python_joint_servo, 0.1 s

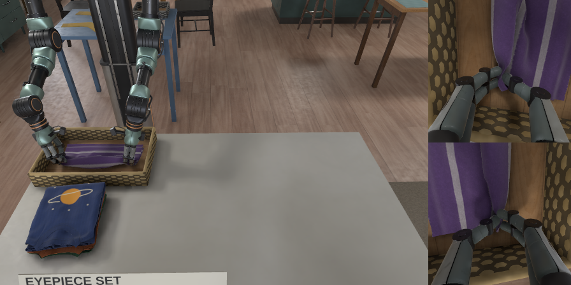R joints 9 -6 65 10 -65 -5, 488 -132 34, 16 25 -95, 99 1 17, 0, tips 0 -8 145, 12 4 147, -12 8 146. L joints 10 -5 64 10 -64 -4, 491 133 34, 17 -25 -95, -99 -1 -17, 2, tips 0 13 145, 12 -5 147, -12 -7 148. Torso joints 932. Base. Camera 1349 452 872, -75 1 -66, 1 100 0
right.servo_j([0.163, -0.097, 1.137, 0.174, -1.135, -0.084])
right.gripper.move(0.000)
right.move_thumb(0.000, -0.008, 0.145)
right.move_index(0.012, 0.004, 0.147)
right.move_middle(-0.012, 0.008, 0.146)
left.servo_j([0.172, -0.096, 1.124, 0.176, -1.125, -0.068])
left.gripper.move(0.002)
left.move_thumb(0.000, 0.013, 0.145)
left.move_index(0.012, -0.005, 0.147)
left.move_middle(-0.012, -0.007, 0.148)
torso.move(0.932)
base.move(0.000, 0.000, 0.000)

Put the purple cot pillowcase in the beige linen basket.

right.servo_j([0.165, -0.096, 1.128, 0.175, -1.128, -0.085])
right.move_thumb(0.000, 0.002, 0.141)
right.move_index(0.012, -0.005, 0.143)
right.move_middle(-0.012, 0.000, 0.143)
left.servo_j([0.175, -0.095, 1.114, 0.177, -1.119, -0.069])
left.gripper.move(0.000)
left.move_thumb(0.000, 0.002, 0.141)
left.move_index(0.012, 0.003, 0.143)
left.move_middle(-0.012, 0.003, 0.143)
